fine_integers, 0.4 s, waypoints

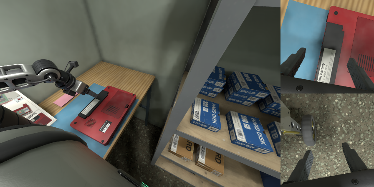R -36 -281 498, 15 -5 -99, 15 -99 8, 60. L 302 449 965, 42 3 -91, 7 -100 0, 85. Base. Head 28 47. Camera 110 37 1348, 60 32 -73, 47 -88 0
-3641,-28114,49819,30578,2453,2198,5960,30237,44942,96523,-30474,-997,-6778,8532,0,0,0,4881,8204

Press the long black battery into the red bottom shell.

-3648,-28112,49819,30579,2452,2196,5960,30154,46113,99568,-30498,-972,-6764,8532,-2,1,4,4875,8200
